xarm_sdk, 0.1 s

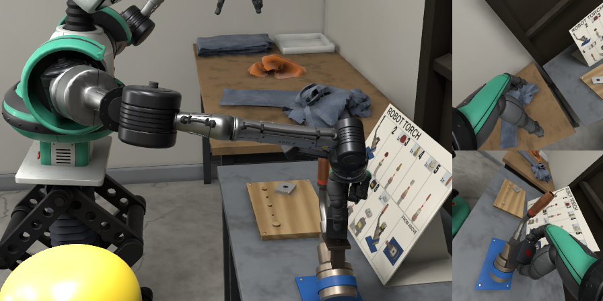R 539 -386 198, 0 0 -100, 29 96 0, 44, tips 14 15 124, 24 74 126, 7 74 125, -10 43 56, -22 41 51. L 434 401 463, 0 0 -100, -100 0 0, 96, tips 15 12 123, 21 -106 124, 4 -106 125, -13 -107 122, -28 -104 102. Base. Camera 243 -1446 777, 7 92 -38, 100 -9 -2
right.set_servo_cartesian([538.9, -385.6, 198.1, 180.0, -0.1, 162.9])
right.set_gripper_position(392)
right.move_thumb(14.2, 14.9, 124.3)
right.move_index(24.3, 74.0, 125.7)
right.move_middle(6.8, 74.3, 125.4)
right.move_ring(-9.8, 43.1, 55.9)
right.move_little(-21.9, 41.4, 51.1)
left.set_servo_cartesian([433.5, 400.7, 463.0, -180.0, -0.2, -90.0])
left.set_gripper_position(850)
left.move_thumb(15.0, 12.0, 123.1)
left.move_index(21.1, -105.7, 124.2)
left.move_middle(4.0, -106.2, 125.3)
left.move_ring(-12.5, -106.9, 121.5)
left.move_little(-28.1, -104.4, 102.2)
base.move(0.0, 0.0, 0.0)

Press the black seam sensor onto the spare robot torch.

right.set_servo_cartesian([539.3, -385.7, 203.6, 180.1, -0.1, 143.6])
right.set_gripper_position(262)
right.move_thumb(16.7, 42.1, 118.7)
right.move_index(23.0, 62.1, 123.6)
right.move_middle(6.1, 60.9, 121.1)
right.move_ring(-9.9, 43.3, 55.6)
right.move_little(-21.2, 40.6, 52.0)
left.set_servo_cartesian([433.3, 400.7, 463.1, -179.9, -0.2, -90.0])
